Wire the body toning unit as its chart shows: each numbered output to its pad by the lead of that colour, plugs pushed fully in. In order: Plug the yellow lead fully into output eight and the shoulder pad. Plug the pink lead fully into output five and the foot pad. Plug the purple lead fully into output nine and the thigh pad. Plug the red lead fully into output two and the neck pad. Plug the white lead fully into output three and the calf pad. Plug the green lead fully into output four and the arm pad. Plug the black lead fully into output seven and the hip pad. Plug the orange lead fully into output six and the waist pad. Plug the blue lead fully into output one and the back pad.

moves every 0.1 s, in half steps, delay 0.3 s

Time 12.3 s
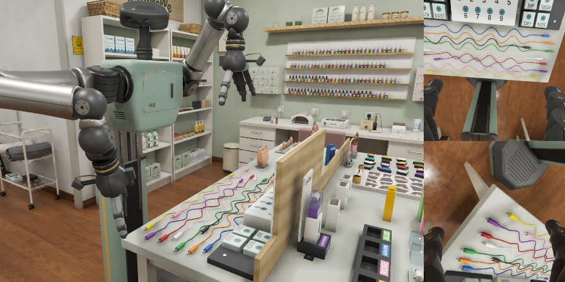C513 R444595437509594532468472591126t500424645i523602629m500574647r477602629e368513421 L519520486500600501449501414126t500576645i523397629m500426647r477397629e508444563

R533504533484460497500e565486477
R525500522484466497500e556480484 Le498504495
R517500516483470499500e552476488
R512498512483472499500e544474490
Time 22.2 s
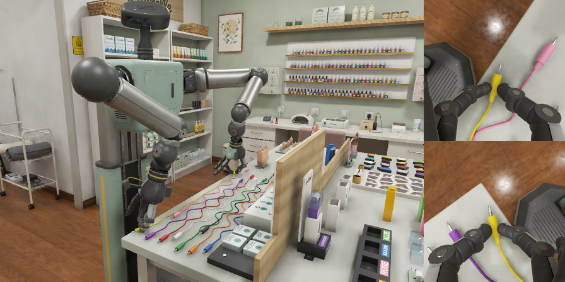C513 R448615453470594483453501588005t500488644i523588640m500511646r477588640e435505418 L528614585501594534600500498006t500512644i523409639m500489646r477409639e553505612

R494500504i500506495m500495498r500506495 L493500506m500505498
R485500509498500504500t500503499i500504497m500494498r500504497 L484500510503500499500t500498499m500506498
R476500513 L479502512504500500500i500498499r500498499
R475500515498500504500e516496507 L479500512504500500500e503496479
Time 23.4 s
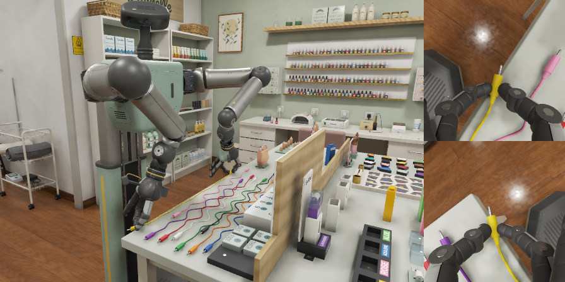C513 R444615456467588466453516587006t500487645i523592638m500511646r477592638e455504428 L523615587515588544599484498006t500514644i523406636m500490646r477406636e553504590

R499518502486510526500e554522569 L496518500530492501500i500499499r500499499e466518421
R499518502487510529500e549526566 L496518500531492503500e462524425
R499518502489508528500e537536554 L497518501531490505500e467534443
R499516502490508526500e521548536 L497518501527490504500e476548461
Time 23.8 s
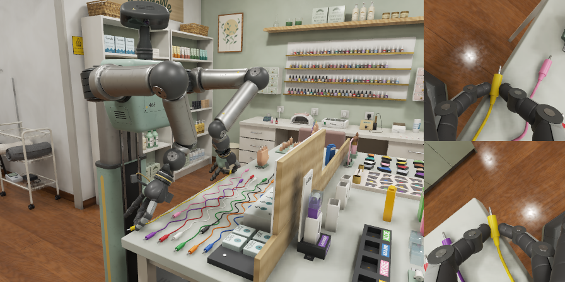C513 R444616456452573451454526585007t500487644i523591639m500511646r477591639e477507450 L523616587522573565596474497008t500514644i523408638m500489646r477408638e544507560

R497516503493506519500e509544519 L497518503518494504500e489546482
hold
R495512502504502502500 L496514505500498504500
hold
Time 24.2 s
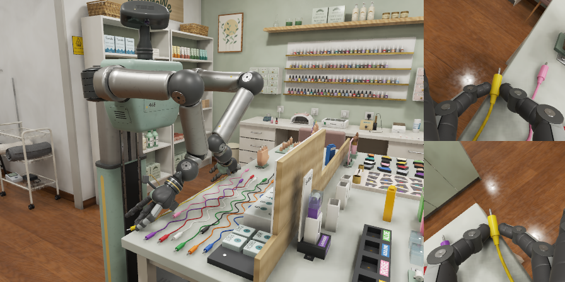C513 R445617456437558448453526584007t500486644i523590639m500512646r477590639e483512459 L523616586518558579596474497008t500515644i523409639m500489646r477409639e538512551

hold
Rt500512496i500504497m500483493r500504497 Lt500489496m500515493
Rt500517492m500475487 Lt500483494m500523488
R496502500t500518492i500503498m500474486r500503498 L498504504t500482493i500497498m500524487r500497498
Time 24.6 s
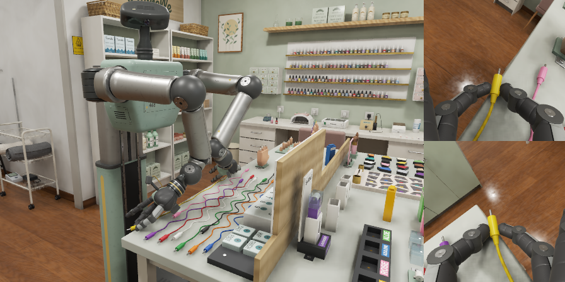C513 R445617456435554447453526584007t500486644i523590639m500511646r477590639e483515460 L523616586518554582596473497008t500515644i523409639m500489646r477409639e537514549

R499484497t500519492m500474486e499476493 L501486503m500524487e506476507
R516462494505500498500t500519491i500501499m500473485r500501499e497446497 L517464492496498505500t500481492i500498498m500525486r500498499e507446508
R539442487505500494500t500519491m500472484e497420501 L537444477492498503500i500500499m500527485e503420512
R556446493510502487500t500520491i500499501m500470483r500499501e490410502 L548450467482498501500t500481491i500501501m500528484r500502501e505414522
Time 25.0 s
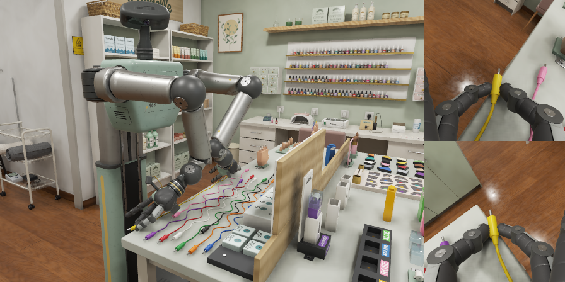C513 R445617456435555447453526585006t500486644i523591638m500510646r477591638e483514460 L523616586517555582596474497006t500514644i523409639m500491646r477409639e537514550

R567464507516502479500t500521490i500496502m500470482r500496502e482418492 L551468462473496501500t500480491i500506504m500529483
R575476514520500472500i500495503m500469481r500495503 L553478456467494500500t500480490i500507504m500530482r500503502
R576480517520500470500t500522489m500467480 L553484456463494499500t500479490i500502502m500531481r500505503
R574482516520502470500t500523488i500495503m500466479r500495503 L553486456462494500500t500478489m500532480r500505503
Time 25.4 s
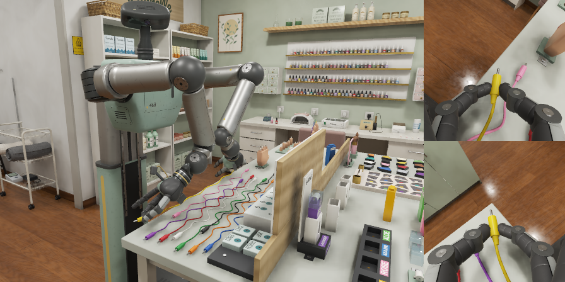C513 R454606455439562452456524587005t500487644i523592638m500510646r477592638e481494459 L531606580515563576597475501006t500513644i523408638m500490646r477409638e540495556

R574482516520502470500i500495503m500466478r500495503e461466460 L552486458462494500500m500533479
R572482515521500468500t500524487m500465477e460474458 L552486458463494499500t500477488i500496497m500534478r500504502e521474584
R572482515521500468500i500497502m500464477r500497502 L550486459463494499500t500476487i500498499m500535477r500504502e525492590
R569482516520500470500 L549488461463494499500e523506594
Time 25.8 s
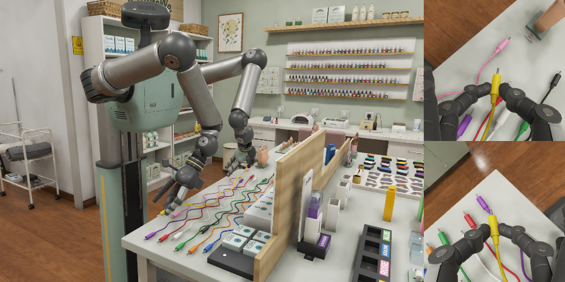C513 R471603458454581463461519590005t500488644i523586641m500510646r477586641e473484452 L543604570511581558597478512005t500513644i523414642m500490646r477413641e544484572

R571484517520502470500e461504456 L551488460463494499500r500504502e522520596
R572484515520502470500e459516450 L551488460463494499500e517526592
R570484515520500470500i500501499r500501499 L551488462465494499500e513530587
R570484515519500469500 L549488461464494501500r500503501e508534578
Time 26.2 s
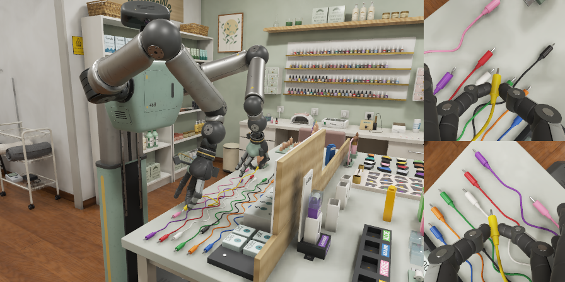C513 R488599462474594477465514593005t500488644i523583644m500510646r477583644e464480443 L554601561510594533596482522005t500513644i523413641m500490646r477417643e549484592

R570482515519502467500 L550488459462494500500e505538571
R569484516521502468500i500498501r500499500 L549490461463494499500e502538563
R570486515520500470500r500497501 L549490461463494499500
R572486515520500470500 L550490459463494499500
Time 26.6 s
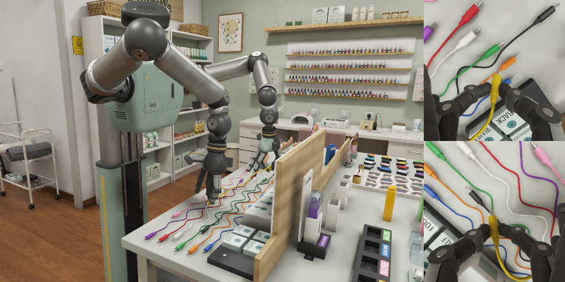C513 R505596465497600491469507595005t500488644i523583643m500510646r477583643e456482435 L566599551508599507595490530005t500513644i523413641m500490646r477421645e551491610

R572486515521500468500r500496502 L550490459463494499500
R570486515521500468500 L550490459462494500500
R570486515521500468500 L547490460462494500500
R572486515521502468500 L548490458461494498500
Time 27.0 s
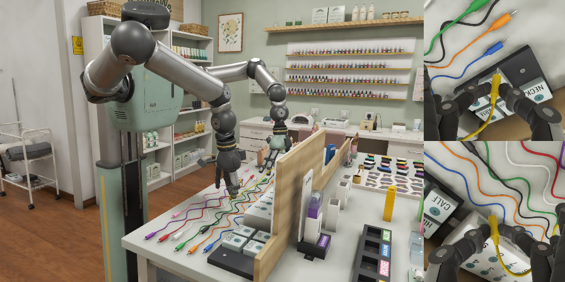C513 R521593469519598507470499595005t500488644i523581644m500510646r477580644e451486430 L577597541509598481593499536005t500513644i523412641m500490646r477422645e551497621

R569488516520502470500e491536485 L547492460463494499500
R556498512518500475500 L539502467470496499500
R536514508513500482500 L528516478478496499500
R517518506 L513518486487498499500
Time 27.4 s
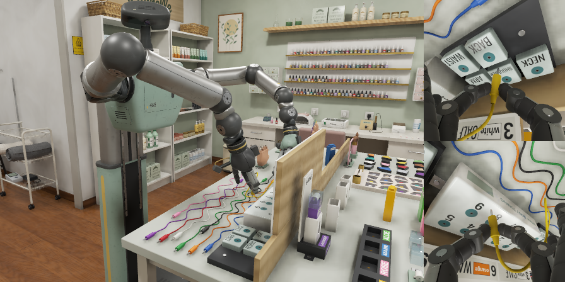C513 R538590473541589521470492595005t500488644i523581644m500510646r477578645e448494426 L588595532510589455591509540005t500513644i523412641m500490646r477422645e550504627

R504510502502500496500
L496500498498500499500
R496498500501500498500
L497498501
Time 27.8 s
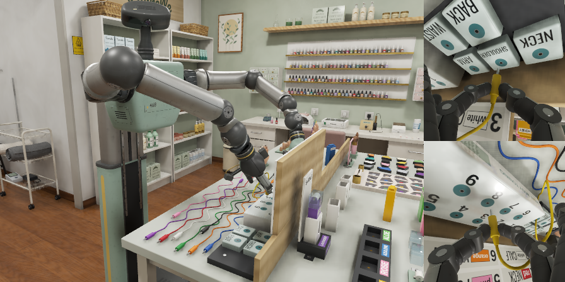C513 R546593474550582527469488594005t500488644i523581644m500510646r477578645e448499425 L594598527511582444591514540005t500513644i523412641m500490646r477422645e550508628

hold
R498506499 L497504501501500498500
R497514497498500499500 L498510499502500495500
R499516497 L499512497505500494500
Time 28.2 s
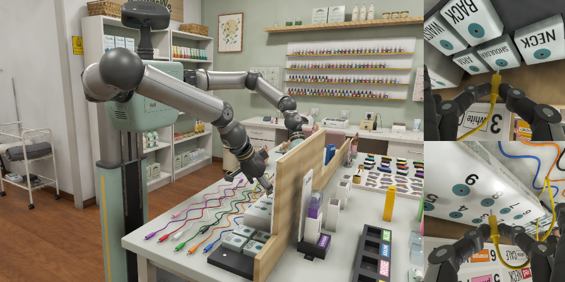C513 R546593474551582527469488594005t500488644i523581644m500510646r477578645e448499425 L594598527512582443591514540005t500513644i523412641m500490646r477422645e550509628

R503512499498500499500 L500510496
R504510502 L501508494e506500483
R505508502 L501508494e506498483
R504504502 L500504496
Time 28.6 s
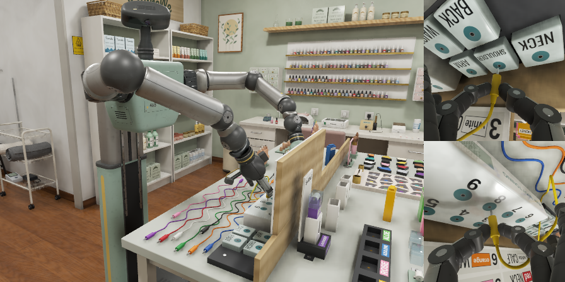C513 R546596474551582527469489594005t500488644i523581644m500510646r477578645e449501425 L594600526514583445591511540005t500513644i523412641m500490646r477422645e550509626

L498502499
R497502501 L497502501
R496506500 L497506501
R496510498 L497510501
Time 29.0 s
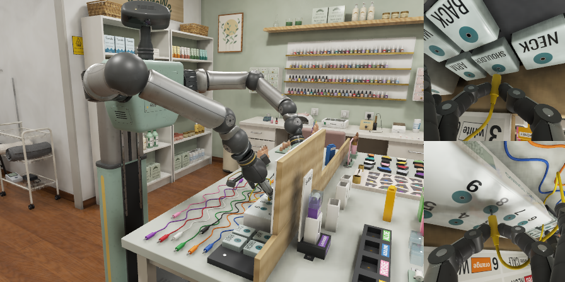C513 R547597474551582527469489594005t500488644i523581644m500510646r477578645e450502425 L595602525514583445591511540005t500513644i523412641m500490646r477422645e551509625

R496514498 L499512502
L498510504
L499506502
R496506498499500502500
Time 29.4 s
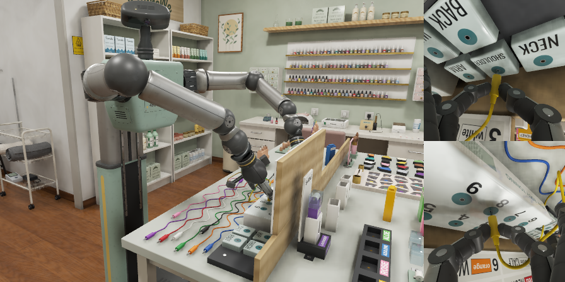C513 R547598474551582527468489594005t500488644i523581644m500510646r477578645e450503425 L595603526514582445591510540005t500513644i523412641m500490646r477422645e551510624

hold
hold
R497508501 L497506501
R496512500 L497512503
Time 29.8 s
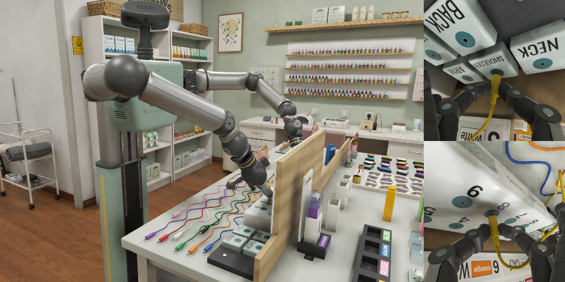C513 R547599474551582526468489594005t500488644i523581644m500510646r477578645e450503425 L595604526514582445591511540005t500513644i523412641m500490646r477422645e551510624

R496516498 L498516504
R496520498 L498518504
R496520500 L497518503
hold
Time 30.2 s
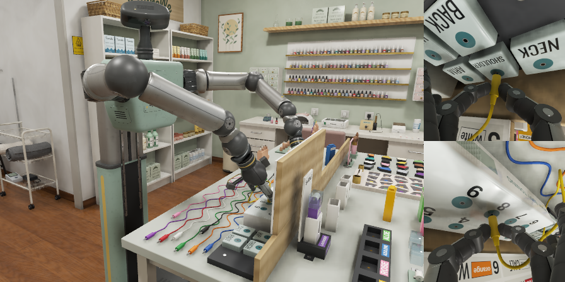C513 R547599474551582526469489594005t500488644i523581644m500511646r477578645e450504425 L595604526515582445591510540005t500513644i523412641m500490646r477422645e551510624

R496512498
L498510504
Rt500522489m500465478 Lm500535478
R494508499t500511496m500482492 L498504505t500480490i500497498m500531481r500497499
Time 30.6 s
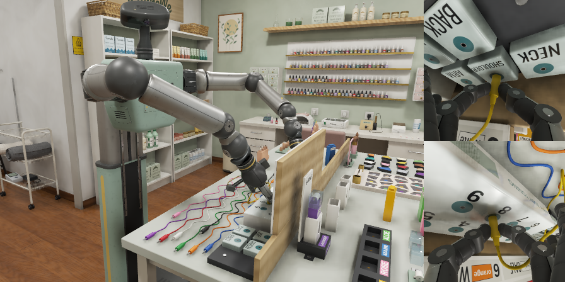C513 R547601474552582526468489594005t500488644i523581644m500511646r477578645e450504426 L595606526515582445591511540005t500512644i523412641m500490646r477422645e551511624

R492500498t500499500m500499500 L493494510t500491496i500492494m500516492r500488493
R485492495m500501500 L493484521t500503500i500487490m500498499r500486492
R474484490e484484493 L496474533t500506501m500493501r500483489
R473474483t500499499 L503468541t500507501m500492501r500484489
R478472477t500498500i500501499m500501500r500502499 L512464541i500493494
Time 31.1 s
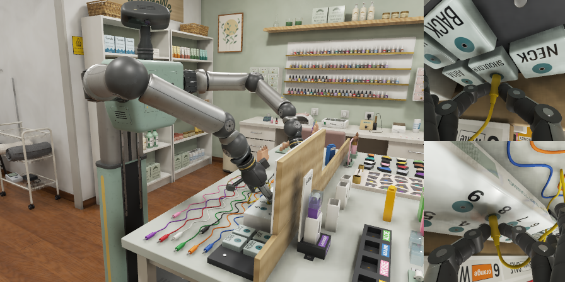C513 R546600474551582526469489594008t500487644i523581644m500513647r477578645e449504425 L594604527514582445591511540007t500514644i523408638m500489646r477413640e550510626

R486472469t500495500i500511493m500505500r500513493 L522462543t500503501i500496496m500497501
R489472462t500495501i500514492r500514492 L529460548t500501500i500497497
R482472463499498502500i500515490r500514492 L510464551507506499500m500501500
R466472469496494505500t500497501i500513491r500513491 L478472554520516496500e490468517
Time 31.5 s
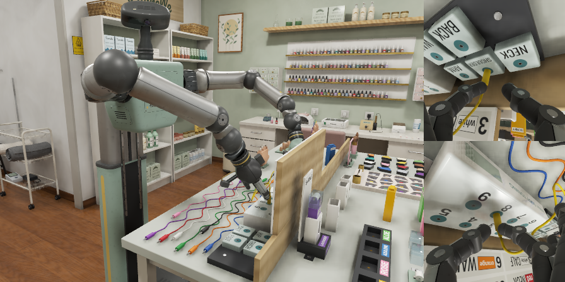C513 R542595469551582526469489594010t500486644i523583643m500513646r477580644e443500422 L597597537514582445591511540020t500520645i523399631m500482647r477398630e548507634

R448476485490488507500i500509493r500511491 L456480553527522495500e493462506
R432484504487482509500i500506495 L447484548528524495500
R425490514486478511500r500505496e484468501 L443488547528524495500
R424492518485478513500e489464506 L443490547528524495500
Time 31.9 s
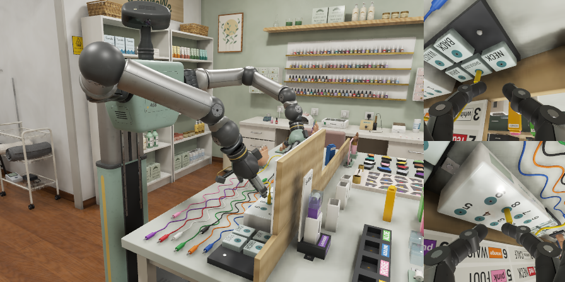C513 R535589463547584526464492593017t500482645i523600632m500517646r477598634e436495420 L595591548511588454595504531020t500520645i523398629m500482647r477398629e545501639

R425492519485478513500i500502498 L445490548528524497500e497492501
R425492520484478515500 L443488547530524496500e499498502
R423492520484478515500e489492499 L442490546530524496500e502488495
R425492519487478514500 L444490545528524495500e501478489
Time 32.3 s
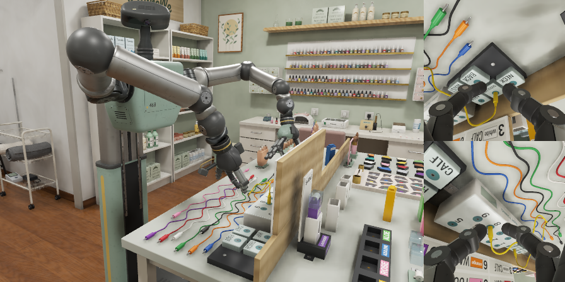C513 R519587466535591523450498587018t500481645i523600631m500517646r477603629e432488420 L583589559508595471599496514019t500520645i523398629m500483647r477398629e543497642

R425494519487478514500 L444490545528524495500
R423492520485478513500 L442490544528524495500
R423492520485478513500 L442490546528524497500e501476487
R425492519485478513500 L443490547528524497500e502470481
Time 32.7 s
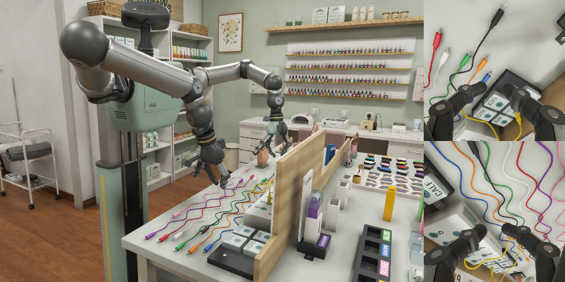C513 R504586470524595519438500578018t500481645i523600631m500517646r477602629e429486420 L572587568508599488600492496019t500520645i523398629m500483647r477398629e542495642

R425496520484478515500 L443490547528524495500e504472477
R425498520484478515500 L442492546530524496500e505466469
R428506518485480513500 L441494548530524496500e503452460
R435520517488482512500 L441496548528524495500e503452455
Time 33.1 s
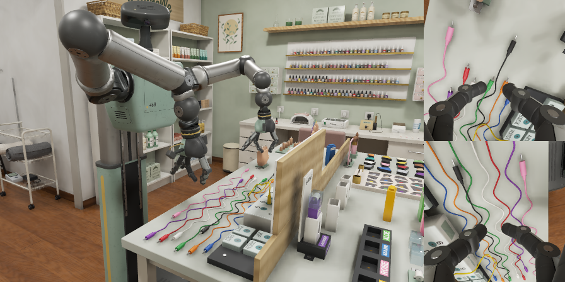C513 R486584474510599509424502565018t500481645i523600631m500517646r477602629e429479423 L559585580511599510596492474019t500520645i523398629m500483647r477398629e542489640

R450534512491486509500 L442508544526522496500e506458443
R465544508495490506500 L445526543526522496500e517478433
R480550504497496503500e530552492 L458542534521516497500e527506431
R492550503e524560487 L474556519513510500500e528530443
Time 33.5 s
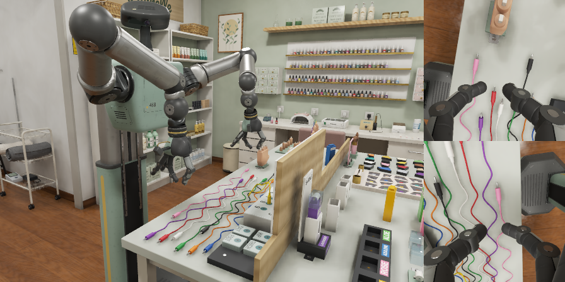C513 R472588478501600501416501554018t500481645i523600631m500517646r477602629e435477425 L547585591518594528590496456019t500520645i523398629m500483647r477398629e542479631

R497550501500500500500e518558489 L488564508e526542457
R500548500e512560488 L494562504
R499542502e509556491 L497558501
R497538501 L497552501
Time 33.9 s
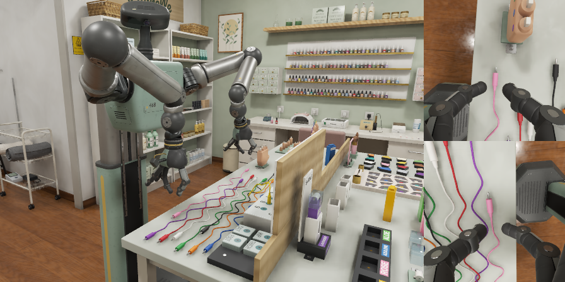C513 R470599478500600500415500552018t500481645i523600631m500517646r477602629e440488424 L541597596522591536585500448019t500520645i523398629m500483647r477398629e548484619

R497524501 L498534499e510536493
R497510501 L497512501e504522502
hold
hold
